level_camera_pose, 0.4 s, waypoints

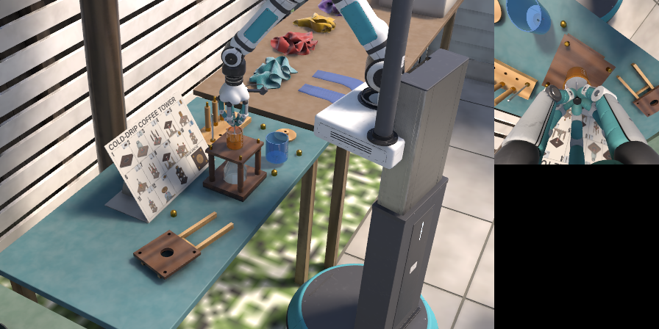R -38 1172 1860, 0 100 0, -82 0 -57, 8, tips 0 -12 147, 13 -4 147, 8 10 146, -6 9 147, -10 -4 146. Base. Camera 1438, 0 59 81, 100 0 0
R490793715500600500418500443008t500500500i500500500m500500500r500500500l500500500 B500500500

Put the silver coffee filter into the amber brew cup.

R490799715500600500418500443000t500511494i483506490m491487491r511486489l515505491
